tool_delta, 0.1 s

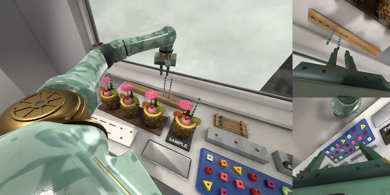R 352 318 -15, 0 100 1, -62 -1 78, 110. L 106 342 586, 6 98 20, -97 1 25, 23. Base. Head 52 42. Camera 569, 0 68 74, 100 0 0

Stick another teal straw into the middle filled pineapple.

R501500500 L496492503500499500500 B500500500 E499500
